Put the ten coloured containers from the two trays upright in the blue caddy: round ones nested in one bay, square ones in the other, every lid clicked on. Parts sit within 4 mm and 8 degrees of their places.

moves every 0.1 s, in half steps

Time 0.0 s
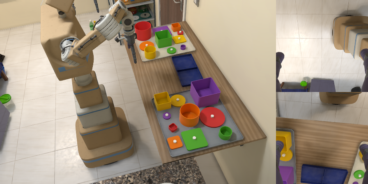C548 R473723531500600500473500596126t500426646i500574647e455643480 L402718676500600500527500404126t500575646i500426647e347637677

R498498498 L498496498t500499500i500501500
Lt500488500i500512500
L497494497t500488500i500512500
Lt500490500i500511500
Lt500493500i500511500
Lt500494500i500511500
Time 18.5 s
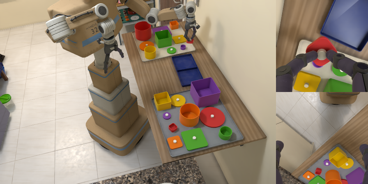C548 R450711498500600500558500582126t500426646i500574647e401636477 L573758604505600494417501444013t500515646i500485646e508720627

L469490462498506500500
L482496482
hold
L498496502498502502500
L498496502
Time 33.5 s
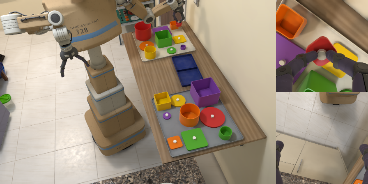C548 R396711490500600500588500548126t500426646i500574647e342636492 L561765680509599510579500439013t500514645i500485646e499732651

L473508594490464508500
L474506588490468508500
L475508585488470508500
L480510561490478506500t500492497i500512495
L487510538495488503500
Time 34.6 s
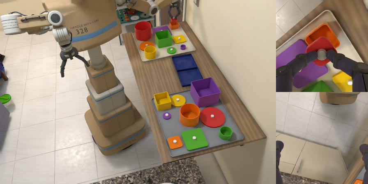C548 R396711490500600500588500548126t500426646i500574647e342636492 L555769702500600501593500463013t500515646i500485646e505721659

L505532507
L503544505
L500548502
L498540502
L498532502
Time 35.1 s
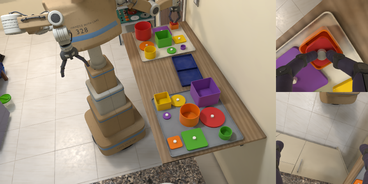C548 R396711490500600500588500548126t500426646i500574647e342636492 L556780703500600500593500463013t500515646i500485646e508721657

L498520502
L498510500t500494498i500509497
Lt500498499i500503499
L496496501t500501500i500499500
L496494501t500502500i500498500
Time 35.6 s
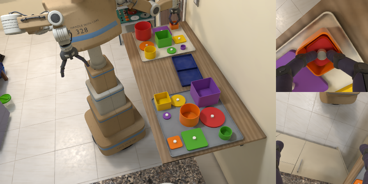C548 R396711490500600500588500548126t500426646i500574647e342636492 L556784703500600501593500463015t500516646i500484646e508721656

hold
hold
Lt500501500
L496492499t500502500
L497474497502502498500i500499500
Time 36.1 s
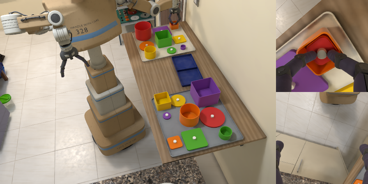C548 R396711490500600500588500548126t500426646i500574647e342636492 L556783702500600501593500463018t500518646i500483646e508721656

L499458496507502495500
L500458480516506493500
L506468456523510491500t500504500i500496500
L514482429516518491500
L520492412508524494500
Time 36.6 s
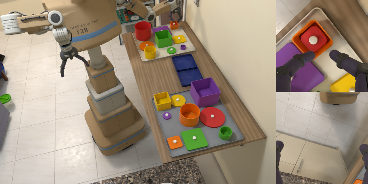C548 R396711490500600500588500548126t500426646i500574647e343636492 L558775693507599514589500455025t500522646i500480646e500731652

L522498409500528498500
L522502411495528503500
L517504432488522510500
L513504452481516512500
L508504473483510511500
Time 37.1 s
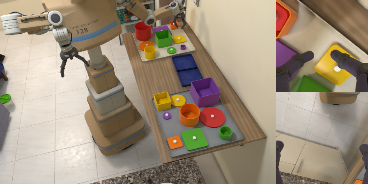C548 R396711490500600500588500548126t500426646i500574647e343636492 L564776674506599509578501438027t500523646i500479646e502732646

L503502486488506510500
L499500496493502505500
hold
hold
hold
hold
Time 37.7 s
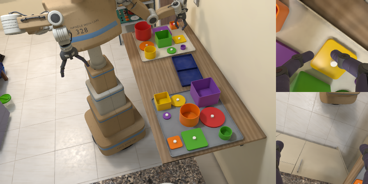C548 R396711490500600500588500548126t500426646i500574647e342636492 L565777671501600501576500435028t500523646i500479646e505731645

B504498500
B512494500
B520489500
B527485500
B533481500
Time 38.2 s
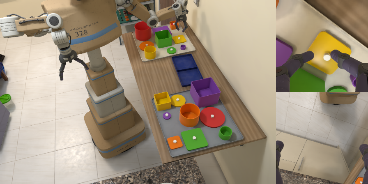C548 R396711481500600500588500548126t500426646i500574647e342637483 L565777662501600501576500435028t500523646i500479646e505731636

B539478501
B542477501
B543477500
B543476500
B542476500
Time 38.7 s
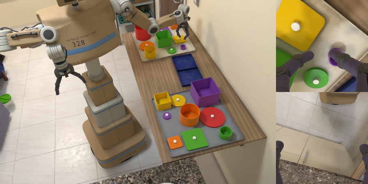C548 R396711455500600500588500548126t500426646i500574647e343636457 L565777636501600501576500435028t500523646i500479646e505731610

B537479500
B532483500
B527486500
L499498504 B520489500
B511494500
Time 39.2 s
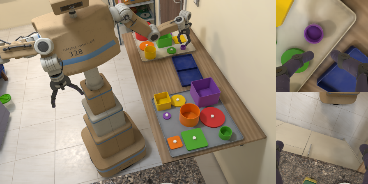C548 R396711436500600500588500548126t500426646i500574647e343636439 L565777617501600501576500435028t500523646i500479646e505730592

hold
hold
hold
hold
hold
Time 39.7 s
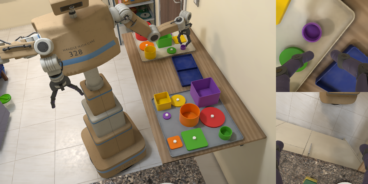C548 R396711436500600500588500548126t500426646i500574647e343636438 L565777617501600501576500435028t500523646i500479646e505730591

hold
hold
hold
L497488487505504495500
L497478467510510490500
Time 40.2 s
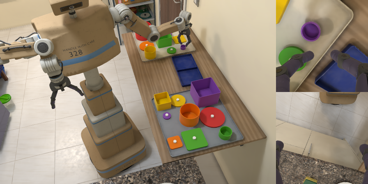C548 R396711436500600500588500548126t500426646i500574647e343636438 L565776615502600502576500434028t500523646i500479646e504731590

L494480443516516485500
L491488422518522484500
L490492410516528483500
L489492403512530482500
L488492397507532485500
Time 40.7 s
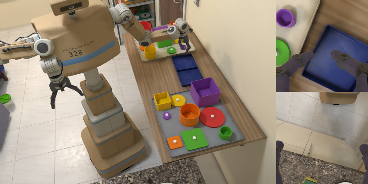C548 R396711435500600500588500548126t500426646i500574647e343636438 L564773594520597515560501420028t500523646i500479646e491739590

L487494395505534489500
L484494396504536491500
L480494395502538492500
L480492397499538496500
L478492395498538498500
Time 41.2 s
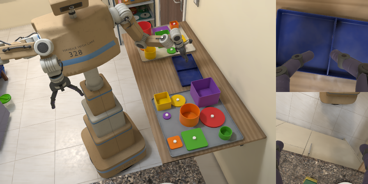C548 R396711435500600500588500548126t500426646i500574647e343636438 L560772565532594510529500404028t500523646i500479646e487742587

L478492399500538500500
L476492398498538500500
L473494400498538500500
L471494401498538500500
L468492403498538500500
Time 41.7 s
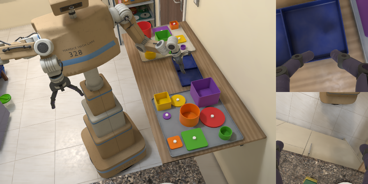C548 R396711435500600500588500548126t500426646i500574647e343636438 L553771537534594499495501400028t500523646i500479646e489743579

L467492402498538500500
L463494401500538500500
L462494403500538500500
L460492403500538502500
L456494402499536504500
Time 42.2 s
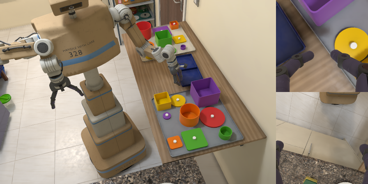C548 R396711435500600500588500548126t500426646i500574647e343636438 L543770510531594488460501408028t500523646i500479646e490744566

L454494404501536506500
L452494403503536507500
L452496405504534509500
L449500407508532512500
R498498502 L450506411511532515500
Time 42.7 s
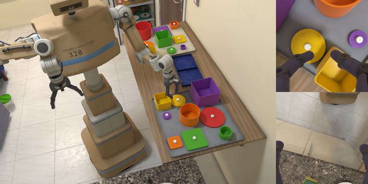C548 R396711435500600500588500548126t500426646i500574647e343636438 L531771483519597485433501426028t500523646i500479646e489741546

L451512415515530516500
L457522425517524516500
L465532439517518516500
L473536463512512511500
L487536485505506505500
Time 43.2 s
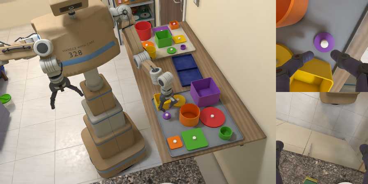C548 R396711435500600500588500548126t500426646i500574647e343636438 L520778464503600498419501441028t500523646i500479646e487731525

L496522499
hold
L499498504
L500496502500500500500
hold
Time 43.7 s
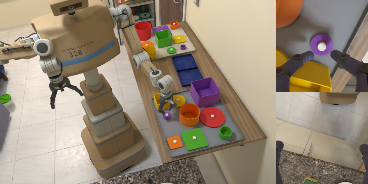C548 R396711435500600500588500548126t500426646i500574647e343636438 L519781464502600498418500442028t500523646i500479646e486730524

hold
L499498504
hold
L501498504
L503498505
hold
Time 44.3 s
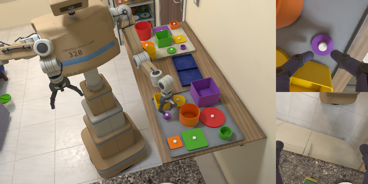C548 R396711435500600500588500548126t500426646i500574647e343636438 L520782464502600498418500442028t500523646i500479646e486731524

hold
hold
L498512502t500499500i500501500
L498526500t500495499i500506499
L500530500t500499500i500501500
L500526502t500496499i500506499
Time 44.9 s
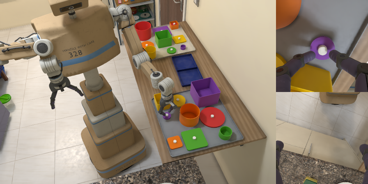C548 R396711435500600500588500548126t500426646i500574647e343636438 L520787464502600498419500442022t500520645i500482646e486730524

L497518503t500499500i500501500
L497508503t500496499i500505499
L500500502t500500501i500501500
L500498502t500497500i500505499
Lt500502501i500497501
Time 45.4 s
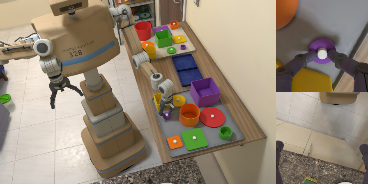C548 R396711435500600500588500548126t500426646i500574647e343636438 L520789463502600498418500442017t500517646i500484646e485731524

Lt500501500i500498501
Lt500497499i500504499
Lt500494498i500510497
Lt500492498i500512496
Li500510496
Lt500494498i500509497
Lt500497499i500505499
Lt500498499i500503499
Li500504499
L499494504
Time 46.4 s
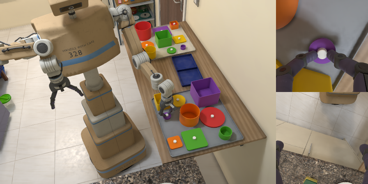C548 R396711435500600500588500548126t500426646i500574647e343636438 L520789463502600498418500442014t500516645i500485646e485731524

L501470504
L505442507498500500500
L515420518497496497500
L525412534495490495500t500496499i500506498
L543426555491484494500i500507498
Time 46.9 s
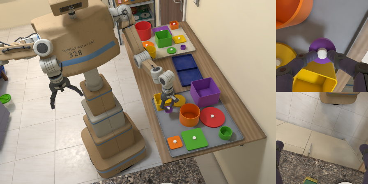C548 R396711435500600500588500548126t500426646i500574647e343636438 L523774467504600495420501439014t500516645i500485646e488732527

L556450572490478492500t500495499i500508497
L561474583492474492500t500494498i500509496
L560492591494474492500t500493497i500510496
L556502597494472492500t500492497i500510496e507524561
L550504597495472495500i500511496e501520558
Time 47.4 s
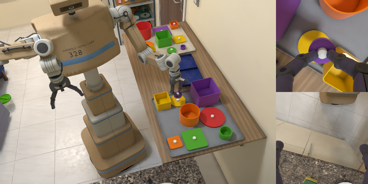C548 R396711435500600500588500548126t500426646i500574647e343636438 L539768489513598489436500423013t500516645i500486646e493738544

L545504600499472496500e504516556
L539506601501472496500
L534506604500470498500
L528504603500470498500
L524504604500472498500
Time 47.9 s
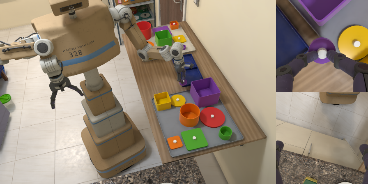C548 R396711435500600500588500548126t500426646i500574647e343636438 L549770514518598491457499410013t500516645i500486646e492742560

L520504605502472500500
L517504606502468500500
L516504604502468498500
L513506605502468498500
L510506609500468500500
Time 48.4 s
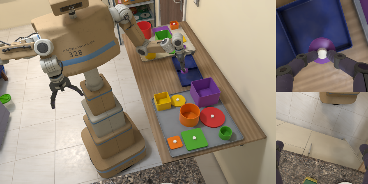C548 R396711435500600500588500548126t500426646i500574647e343636438 L555772545521598497487500401013t500516645i500486646e489744573

L507504608500468500500
L505504604502468500500
L507504606502468500500
L507506606502468500500
L507506608502468502500
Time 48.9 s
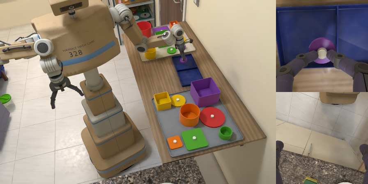C548 R396711435500600500588500548126t500426646i500574647e343636438 L557774572520598502515499401013t500516645i500486646e486743582

L507504606501468504500
L509504605501470504500
L511506607501472504500
L513506605498474508500
L516506604496474509500
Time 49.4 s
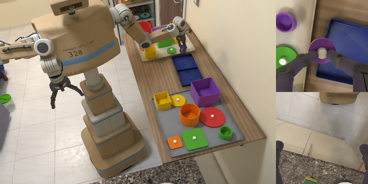C548 R396711435500600500588500548126t500426646i500574647e343636438 L560776602515599506542499409013t500516645i500486646e493740587

L519506600495478511500
L520506593495482513500
L515508569495486511500
L509510543496492507500
L504506519
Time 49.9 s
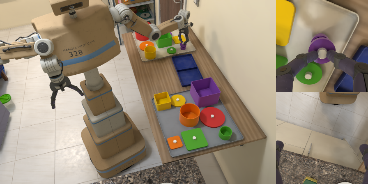C548 R396711435500600500588500548126t500426646i500574647e343636438 L565779625502600501558499418013t500516645i500486646e507728592

hold
Lt500494498i500506498
Lt500497499i500503499
hold
hold
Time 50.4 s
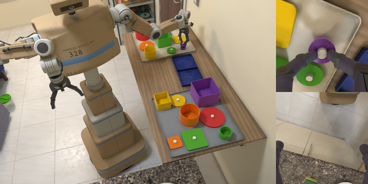C548 R396711435500600500588500548126t500426646i500574647e343636438 L565780626502600501558500418014t500516645i500485646e507728592

L496496499
hold
L496496499
L496496499
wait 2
L492504498507500489500
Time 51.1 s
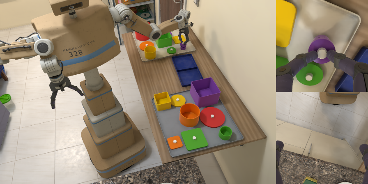C548 R396711435500600500588500548126t500426646i500574647e343636438 L565780626502600501558500418014t500516645i500485646e507728592

L488510497511500480500
L488512497510500482500t500496499i500505499
L492510498507500487500t500497499i500504499
L498506502504500493500
L502502502i500505499
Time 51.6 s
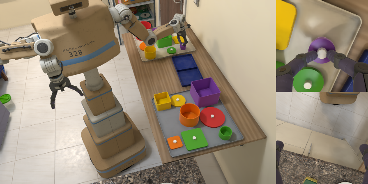C548 R396711435500600500588500548126t500426646i500574647e343636438 L564783625516598509557498418014t500516646i500485646e499736587

L502502502496500507500
L503500505493500515500
L503500505490500518500
L503502505490500516500
L500506502493500511500
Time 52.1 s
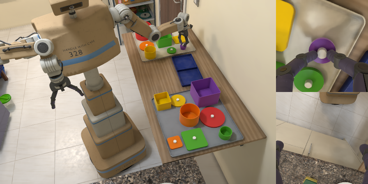C548 R396711435500600500588500548126t500426646i500574647e343636438 L565784626504600503558500418014t500516646i500485647e506729590

L498510500
L496516499t500496499i500506498
L496522499t500495499i500507498
Lt500494498i500509497
Lt500493498i500510497
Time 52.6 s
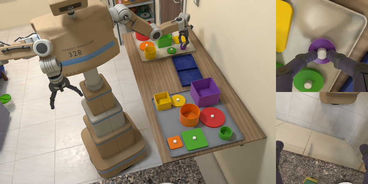C548 R395711435500600500588500548126t500426646i500574647e343636438 L565785626503600502557500418014t500515645i500485646e508728590

Lt500493498i500512497
Lt500492498i500513496
hold
L496512501
L496506501
L496500501
L496492501
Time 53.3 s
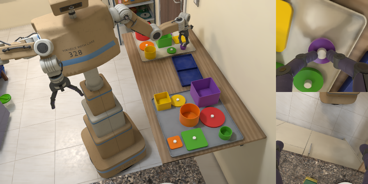C548 R396711435500600500588500548126t500426646i500574647e343636438 L565785626502600501557500418013t500515645i500485646e508728591

L499470496500500498500
L503448484503504495500t500493497i500510496
L514438458509512488500t500496498i500506498
L524438431510518482500t500495498i500507498
L529448414508522483500t500494498i500509497
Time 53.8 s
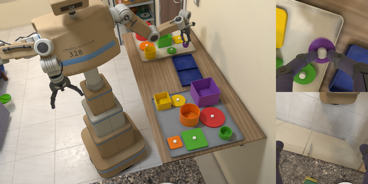C548 R396711435500600500588500548126t500426646i500574647e343636438 L569773617511599506551500414013t500516646i500486646e504732590

L533458409507526485500t500492497i500510496
L533466407505526489500i500512496
L530470404502526492500t500491497
L528474404499526494500
L526476401499528494500
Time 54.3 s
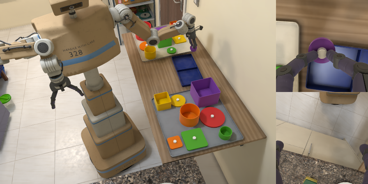C548 R396711435500600500588500548126t500426646i500574647e343636438 L578765592521597507529501404013t500515646i500486646e505733583

L522476400499526496500
L521476398499526496500
L516478399498526498500
L512478400498526498500
L510478400498526498500
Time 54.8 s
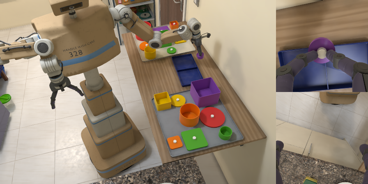C548 R396711435500600500588500548126t500426646i500574647e343636438 L584760564525597502505501400013t500515646i500486646e510731572

L508478399498526498500
L504478398498526500500
L502478398498524502500
L500480400497524503500
L496480399499524506500
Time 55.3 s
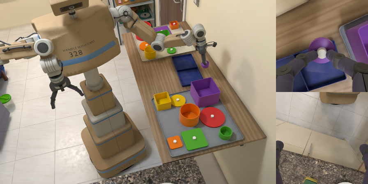C548 R396711435500600500588500548126t500426646i500574647e343636438 L586755535524597496481501402013t500515646i500486646e515726557

L492480406502522511500
L493482414503520515500
L493488433503516513500
L494492454502510511500
L495494478t500494498i500511496
